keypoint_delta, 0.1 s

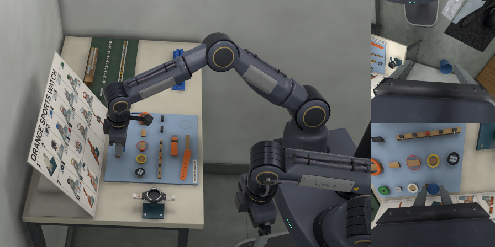R -124 1321 1050, 0 100 0, -2 0 -100, 33. L 211 1062 641, 0 100 0, 25 0 -97, 110. Base. Camera 1384, 5 75 66, 100 -6 0

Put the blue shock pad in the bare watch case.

R527477456501500496501500505 L500500500500500500500500500 B500500500
